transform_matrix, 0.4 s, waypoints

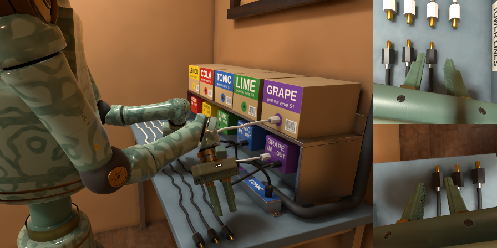R 419 -159 866, 8 -52 -85, -99 -15 0, 31. L 422 313 865, 10 52 -85, 99 -17 1, 31. Base. Camera 159 -663 1253, 29 91 -28, 95 -30 -1
right matrix: 0.130 -0.988 0.077 0.419 -0.838 -0.152 -0.524 -0.159 0.529 0.003 -0.848 0.866; gripper: 0.031
left matrix: 0.139 0.985 0.098 0.422 0.835 -0.170 0.523 0.313 0.532 0.009 -0.847 0.865; gripper: 0.031
base: 0.000 0.000 0.000

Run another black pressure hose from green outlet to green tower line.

right matrix: 0.117 -0.991 0.061 0.418 -0.838 -0.132 -0.530 -0.159 0.534 0.011 -0.846 0.862
left matrix: 0.124 0.989 0.082 0.421 0.830 -0.149 0.538 0.312 0.544 0.001 -0.839 0.861
